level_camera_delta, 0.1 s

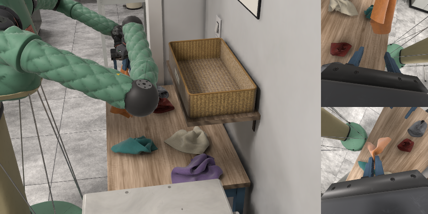R -180 759 1608, -22 96 18, 63 0 77, 6. L -216 878 1806, 9 71 -70, -99 0 -13, 60. Base. Camera 1871, -2 52 86, 100 3 0

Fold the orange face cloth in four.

R500500500500500500501 L500500500 B500500500
